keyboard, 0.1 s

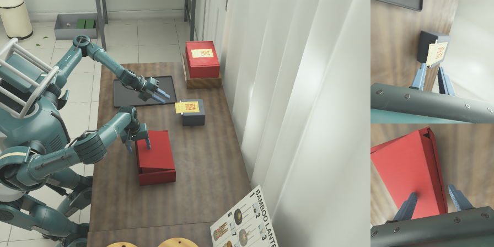R -157 1230 1078, 17 98 2, -97 17 -17, 70. L -59 1212 1381, 82 57 -3, 58 -82 4, 26. Base. Camera 1341, 2 71 71, 100 -3 0

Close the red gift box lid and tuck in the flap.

R> a1 f5 j3 x1
